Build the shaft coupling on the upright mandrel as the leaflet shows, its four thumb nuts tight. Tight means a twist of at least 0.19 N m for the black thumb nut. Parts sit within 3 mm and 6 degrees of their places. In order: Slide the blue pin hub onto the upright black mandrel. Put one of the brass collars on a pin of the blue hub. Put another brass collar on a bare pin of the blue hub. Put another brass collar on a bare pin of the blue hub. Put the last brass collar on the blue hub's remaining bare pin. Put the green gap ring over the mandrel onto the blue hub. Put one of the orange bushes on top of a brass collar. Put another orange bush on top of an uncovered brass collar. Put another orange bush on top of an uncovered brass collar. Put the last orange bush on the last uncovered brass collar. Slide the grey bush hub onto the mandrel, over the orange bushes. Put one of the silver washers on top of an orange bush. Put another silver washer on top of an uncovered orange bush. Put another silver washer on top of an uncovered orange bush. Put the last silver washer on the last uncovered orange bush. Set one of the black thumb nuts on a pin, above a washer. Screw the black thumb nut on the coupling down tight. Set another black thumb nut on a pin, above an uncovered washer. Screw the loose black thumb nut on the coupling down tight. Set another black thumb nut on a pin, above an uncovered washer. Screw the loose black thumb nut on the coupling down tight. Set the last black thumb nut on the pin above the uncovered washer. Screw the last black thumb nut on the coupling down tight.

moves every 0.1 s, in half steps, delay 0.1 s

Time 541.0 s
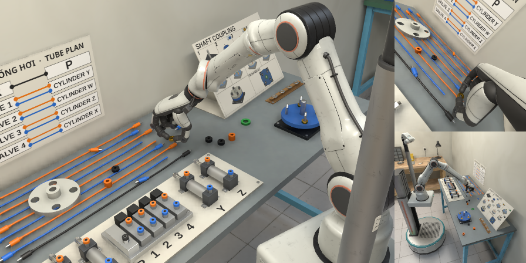C534 R478702545499600501413499549005t525548655i525584656m509564590r486560580l469559572e557580460

R591466542498514499500
R594472541499514497500
R597478538501516498500
R601484533501516498500
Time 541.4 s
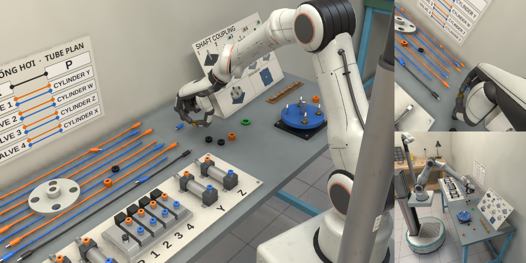C534 R495696553499600500418499557005t525548655i525584656m509564589r485561579l469559572e564578459

R602490529499516497500
R604498526499516497500
R604502524501516498500
R605504522501516498500
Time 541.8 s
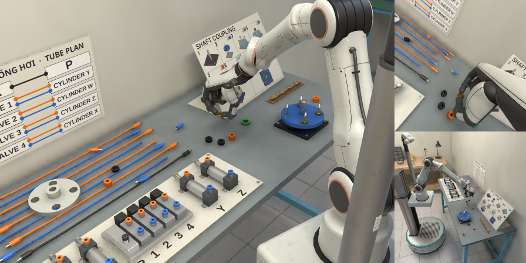C534 R517694560499600500426499567005t525548655i525584656m509564589r485561579l469559572e571576457

R604504524499514497500
R602502525499514497500
R601500527501514498500
R602498529501512498500
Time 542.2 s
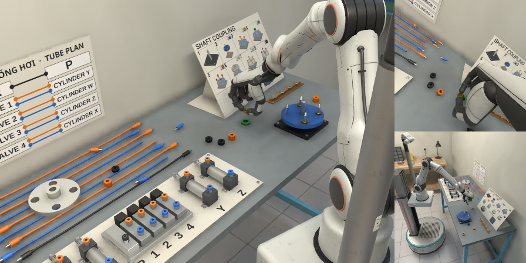C534 R543695566499600500435500576005t525548655i525584656m509564589r485561579l469559572e579575458

R600496531501512498500
R598496530501510498500
R592496528499506497500
R576494526
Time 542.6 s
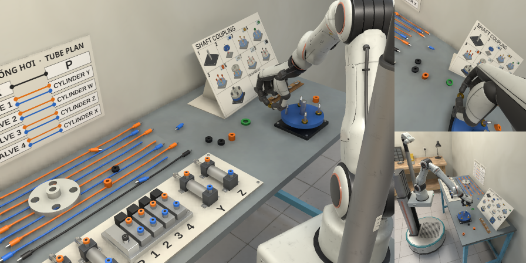C534 R565694573499600500441500581005t525548655i525584656m509564589r485561579l469559572e585577461

R555494518501502498500
R533496510
R512498502
hold
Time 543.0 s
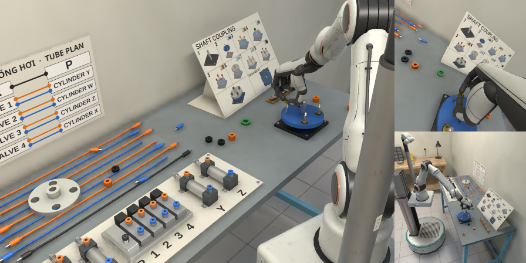C534 R575693577499600500442500582005t525548655i525584656m509564589r485561579l469559572e588578463

hold
hold
hold
R500500500
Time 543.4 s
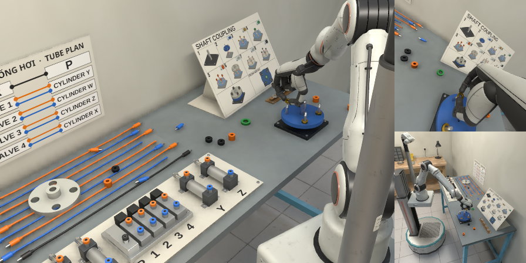C534 R575694577500600500442500582005t525548655i525584656m509564589r485561579l469559572e588578463

R499504502
R499506504
R499508504
R500508500
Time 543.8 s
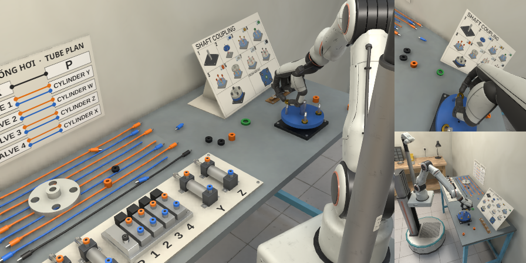C534 R575695577500600500442500582005t525548655i525584656m509564589r485561579l469559572e588579464

R501508498
R501508498
R499508497
R499510497
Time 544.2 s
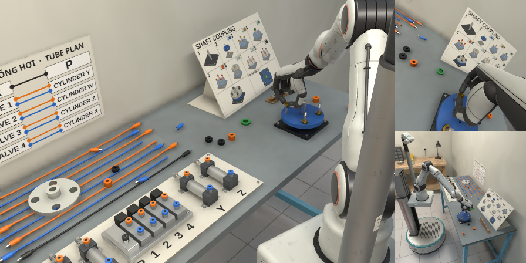C534 R575698578500600500442500582005t525548655i525584656m509564589r485561579l469559572e588580466

R501510498
R501510498
R501508496
R499510497
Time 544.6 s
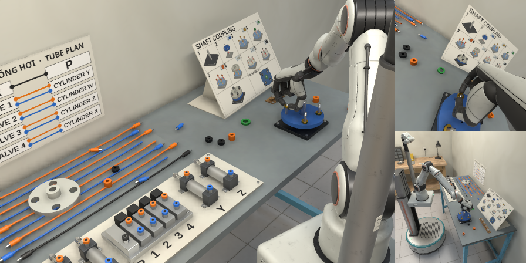C534 R575700578500600500442500582005t525548655i525584656m509564589r485561579l469559572e588580467

R499514497
R501510498
R501508498
R501508498
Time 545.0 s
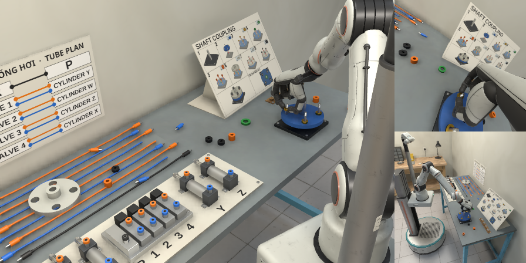C534 R575702578500600500442500582005t525547655i525584656m509564589r485561579l469559572e588581468

R501510498
R501510498
R501508498
R501508498
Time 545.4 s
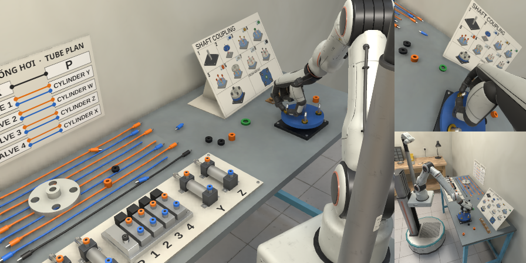C534 R575705578500600500442500582005t525547655i525584656m509564589r485561579l469559572e589582469

R501510498
R501510498
R501506498
hold
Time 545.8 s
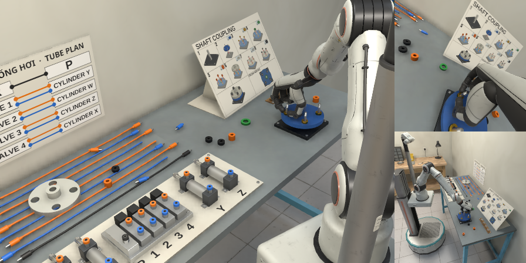C534 R575707578500600500442500582005t525547655i525584656m509564589r485561579l469559572e589583470

hold
Rt500507497i501494497
R499504497t500502499i500498499
R501502498t500499500i500501500l500500501
R501500498t500498500l500500501
Rt500498500i500502500l501500500
R501496498t500497500i500503500l501500500
R501480498t500493501i499508500m500499503r500499502l501499502
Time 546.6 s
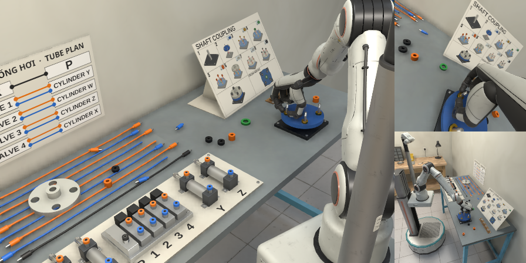C534 R575707578500600500442500582008t525545654i525585655m509564589r485561579l468559572e589583470

R496462499t499488501i498513501m500499508r501497505l501497504
R478454502499500502500t499488502i498513501m500500510r500497509l501497508
R457460507496500505500m500500509r500500506l500499506
R431494513493498508500t499498499m499499508r500499504l501499504
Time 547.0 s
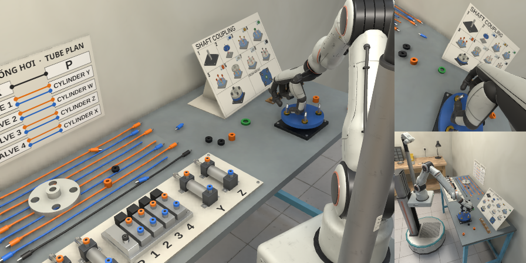C534 R572699578499600499443500582027t524533656i524599656m509563598r486558586l469556578e587581467

R415530517492498510500m499499506r500500503l501500502
R410550518491500512500l501500502
R415546517494500511500m500500502r500500503l501500503
R436534512497500507500r500500503
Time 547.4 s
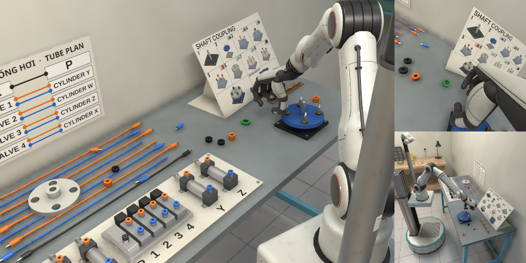C534 R554706582492599492442502581028t523532655i523601656m508562605r486558590l469556582e582588477

R456522505500500506500l500500502
R478510502r500499502l500500501
hold
hold
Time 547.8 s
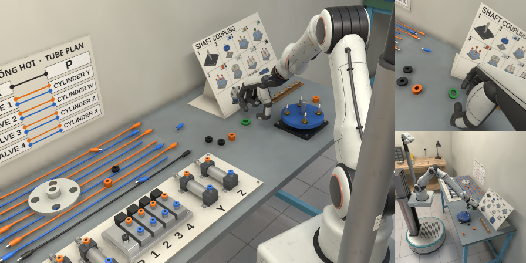C534 R545710584489599491441501581028t523532655i523601656m509562605r486558593l469556584e580590479

hold
hold
R485506499
R470516500
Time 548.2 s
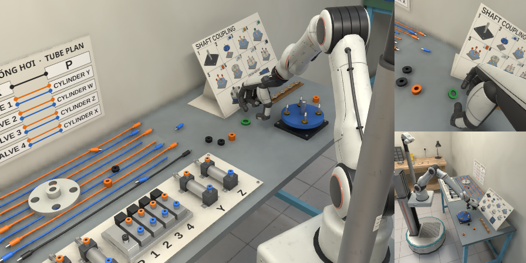C534 R545710584489599492442500581028t523532655i523601656m509562605r486557594l469556584e580590479

R470526500
R478528501502502501500
R489524500502502501500
R496516499
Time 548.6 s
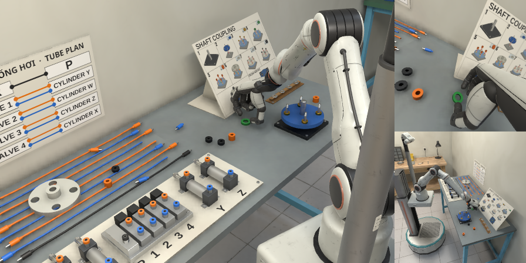C534 R539716584488599492442500582028t523532655i523601656m509562605r486557594l469556584e577593482

R499506497
R501500498
hold
hold
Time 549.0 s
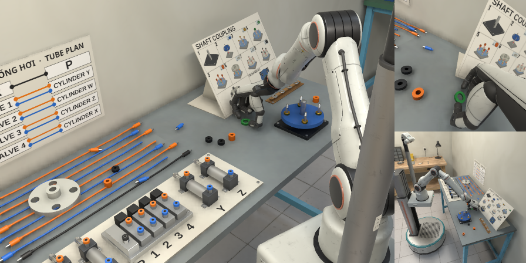C534 R539718585488599492442500582028t523532655i523601656m509562605r486557594l469556584e577593483

Rt501505500i500497500
Rt502511500i501492500
Rt501513500i501488500
Rt501510500i502488500
Rt499498499i500499499m500500499r500500499
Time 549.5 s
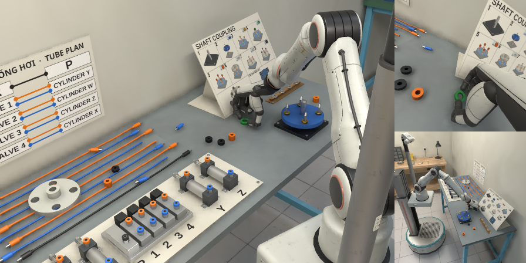C534 R539718585488599492442500582015t524542655i524594657m509562605r486557594l469556584e577593483

Rt500499498i500499497m500500497r500500497l501500498
Rt501503497i501496497m500500495r500500496l501501496
Rt501504499i500497499r500500496
Rt501503500m500500497r500501497l500501497
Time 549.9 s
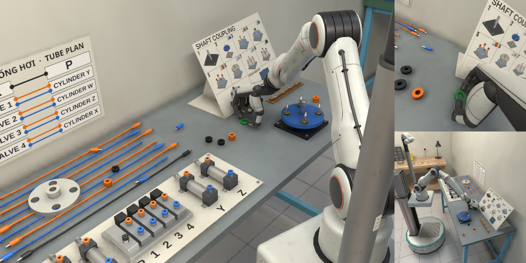C534 R539718585488599492442500582015t524541654i525592655m509562602r486557591l470556582e577593483

Ri500498500m500500498r500501498
hold
Rt500503499
R499490497
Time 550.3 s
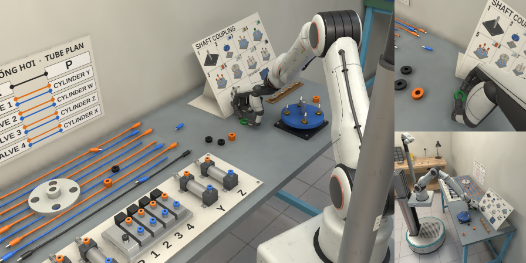C534 R539718585488599492442500582014t524541654i524592656m509562599r486558588l470557579e577593482

R501478498
R503460499t500504499i500497500
R507444498500498500500t501504499i501496499m500500499r500500499l501500499
R523426496t501504499m500501498r500501498l501500498
